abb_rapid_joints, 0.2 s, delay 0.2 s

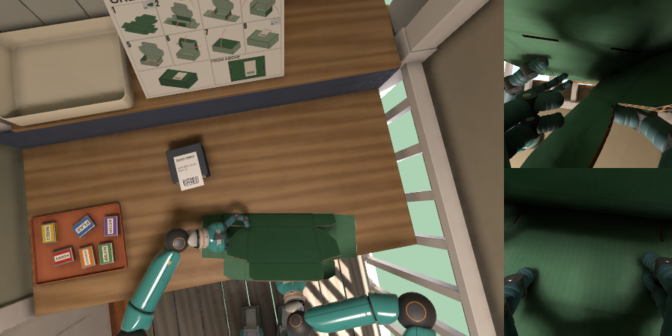R joints 94 36 -95 119 -164 87 15, 499 -3 20, 77 10 -63, 18 -98 6, 117, tips 0 -67 145, 12 66 147, -12 67 147. L joints 59 51 -35 78 -56 62 15, 558 108 62, 5 -92 -39, 100 8 -6, 44, tips 0 31 129, 12 -31 130, -12 -31 130. Torso joints 420. Base. Camera 624 115 1089, 14 -1 -99, 0 -100 1
T_ROB_R: MoveAbsJ [94.2,36.1,-95.1,118.8,-163.9,87.4,15.2], vmax, fine, tool0;
T_ROB_R: g_MoveTo 116.5;
T_ROB_R: Set_thumb [0.0,-67.4,145.3];
T_ROB_R: Set_index [11.5,65.5,147.1];
T_ROB_R: Set_middle [-11.5,66.9,146.6];
T_ROB_L: MoveAbsJ [58.5,51.2,-34.8,77.8,-55.7,62.1,15.1], vmax, fine, tool0;
T_ROB_L: g_MoveTo 44.2;
T_ROB_L: Set_thumb [0.0,30.7,129.5];
T_ROB_L: Set_index [11.5,-30.6,130.3];
T_ROB_L: Set_middle [-11.5,-30.6,130.3];
Set_torso [419.5];
Set_base [0.0,0.0,0.0];

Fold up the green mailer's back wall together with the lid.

T_ROB_R: MoveAbsJ [93.6,36.3,-95.5,117.9,-163.7,85.6,15.1], vmax, fine, tool0;
T_ROB_R: g_MoveTo 101.5;
T_ROB_R: Set_thumb [0.0,-67.2,145.6];
T_ROB_R: Set_index [11.5,66.4,147.2];
T_ROB_R: Set_middle [-11.5,60.4,148.6];
T_ROB_L: MoveAbsJ [62.4,49.6,-35.7,71.9,-54.2,65.0,17.7], vmax, fine, tool0;
T_ROB_L: g_MoveTo 43.2;
T_ROB_L: Set_thumb [0.0,29.5,129.3];
T_ROB_L: Set_index [11.5,-30.9,130.4];
T_ROB_L: Set_middle [-11.5,-30.9,130.4];
Set_base [0.2,-0.1,0.0];
